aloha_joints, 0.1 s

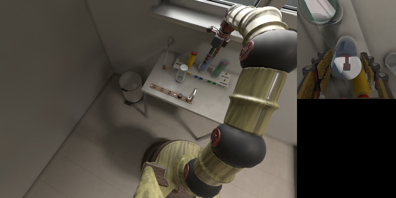R joints -1 27 20 67 0 66 118, 725 13 878, 0 0 -100, -89 46 0, 57. Torso joints 34. Base. Camera 37 211 1504, 41 13 -90, 31 -95 0
[-0.018, 0.473, 0.346, 1.165, -0.001, 1.150, 2.066, 0.43, 0.034, 0.000, 0.000, 0.000]

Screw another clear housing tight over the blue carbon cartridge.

[-0.017, 0.474, 0.345, 1.163, -0.002, 1.152, 2.062, 0.51, 0.034, 0.000, 0.000, 0.000]
